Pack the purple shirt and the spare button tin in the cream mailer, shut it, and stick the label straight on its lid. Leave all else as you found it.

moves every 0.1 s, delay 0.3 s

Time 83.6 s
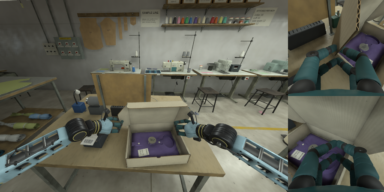C528 R547603351455552573584498554000t520497629i519506630m481505630r481495629e619585252 L464603354555551566577501436000t518509628i519496629m481497625r481505630e382582263

R532489482496489499500t499481502i500517501m500518501r500482501 Lt500503500i500497500m500497500r500503500
R539489485496489499500t499480502i500520502m500520502r500480502 Lt500505500i500496500m500495501r500504500
R543490494497490499500t500486502m500517502r500484502 Lt500510501i500486501m500490504r500512500
R545492503498491499500i500508501m500508501 L500499499t500508502i500484501m500489505
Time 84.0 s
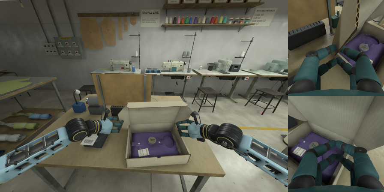C528 R550602348452553569582499558000t519493629i519506629m481506629r481493629e622582249 L465602354555551566577501436000t518510629i519494630m481496625r481507631e382582263

R545494510499492499500m500502500r500498500 L500496497499499501500i500485500m500490504r500509500
R542495513499493499500t500501500i500500501 L500491495498499502500i500490500m500492503r500505500
R527494516i500499500m500499500r500501500 L500488493497498502500t501501501i500494500
R509494518i500499500 L500486492497498503500i500498500
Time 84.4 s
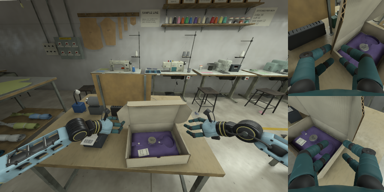C528 R564600346445557562575500566032t519475631i519524631m481524631r481476631e625573242 L465603354555551566577500436023t518519630i519480631m481486629r481517631e382582263

R498494514500499500500t500501500 L500486492497498503500i500501500m500498501
Ri500499500 L499486492497498503500i500503500
Rt500501500m500499500r500501500 Li500505500
Ri500499500 L500494495i500506500
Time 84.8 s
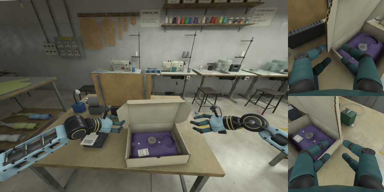C528 R572598352442557558571500570031t519476631i519524631m481523631r481477631e624575245 L465599352552555566578501438033t519521631i519471631m481480631r481521631e381581263

Li500507500
Li500507500
hold
Li500506499
